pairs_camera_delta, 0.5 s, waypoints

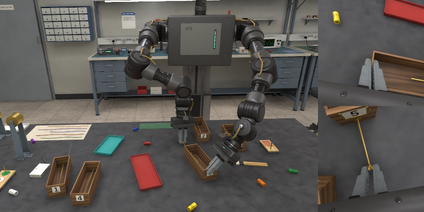R 117 173 1204, 0 98 21, -96 6 -28, 11. L 198 253 940, -63 77 10, -29 -35 89, 3. Base. Camera 635, -2 -93 -37

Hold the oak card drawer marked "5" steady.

R: position x=+21 y=+20 z=-50 rotation rx=-8.1 ry=-9.7 rz=+23.5 grip=-11 | L: position x=+0 y=+0 z=+0 rotation rx=-0.1 ry=+0.0 rz=+0.0 grip=-2 | base forward=+0 left=+0 turn_left=+0.0
